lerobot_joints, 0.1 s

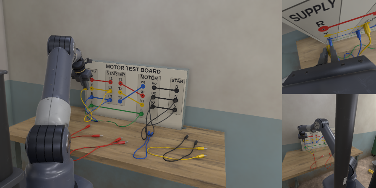R joints -27 47 48 -15 59 32, 688 263 189, 50 0 -86, 0 -100 0, 12. Torso joints 392. Base. Camera -459 -458 503, 92 30 -25, 32 -94 5
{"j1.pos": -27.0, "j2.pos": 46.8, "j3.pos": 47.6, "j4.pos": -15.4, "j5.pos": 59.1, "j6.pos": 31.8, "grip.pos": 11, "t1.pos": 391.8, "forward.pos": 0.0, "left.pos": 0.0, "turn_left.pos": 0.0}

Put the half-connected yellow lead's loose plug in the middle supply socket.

{"j1.pos": -26.1, "j2.pos": 48.5, "j3.pos": 45.8, "j4.pos": -15.0, "j5.pos": 58.9, "j6.pos": 30.8, "grip.pos": 0, "t1.pos": 391.9, "forward.pos": 0.2, "left.pos": 0.0, "turn_left.pos": 0.0}
